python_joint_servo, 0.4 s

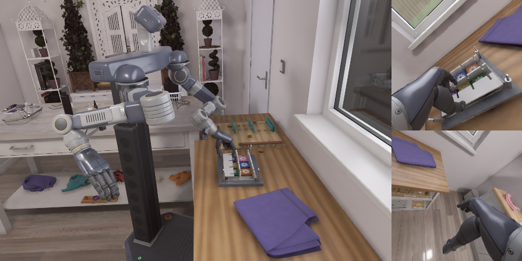R joints 45 95 97 111 -68 -111 -138, 140 -527 254, 0 0 -100, 96 -27 0, 96, tips 15 -12 123, 21 106 124, 4 106 125, -13 107 122, -28 104 102. L joints 35 43 -111 114 -2 -101 100, 384 69 101, 10 -1 -99, -94 -33 -9, 30, tips 15 -17 125, 15 -80 125, 7 -44 75, -10 -40 66, -21 -39 59. Torso joints 634. Base. Camera 716 -1077 755, -36 84 -40, 93 37 -5
right.servo_j([0.793, 1.662, 1.688, 1.942, -1.195, -1.929, -2.408])
right.gripper.move(0.096)
right.move_thumb(0.015, -0.012, 0.123)
right.move_index(0.021, 0.106, 0.124)
right.move_middle(0.004, 0.106, 0.125)
right.move_ring(-0.013, 0.107, 0.122)
right.move_little(-0.028, 0.104, 0.102)
left.servo_j([0.617, 0.758, -1.942, 1.986, -0.040, -1.764, 1.751])
left.gripper.move(0.030)
left.move_thumb(0.015, -0.017, 0.125)
left.move_index(0.015, -0.080, 0.125)
left.move_middle(0.007, -0.044, 0.075)
left.move_ring(-0.010, -0.040, 0.066)
left.move_little(-0.021, -0.039, 0.059)
torso.move(0.634)
base.move(0.000, 0.000, 0.000)

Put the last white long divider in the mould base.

left.servo_j([0.591, 0.761, -1.934, 1.965, -0.055, -1.779, 1.746])
left.gripper.move(0.028)
left.move_thumb(0.015, -0.016, 0.125)
left.move_index(0.015, -0.076, 0.125)
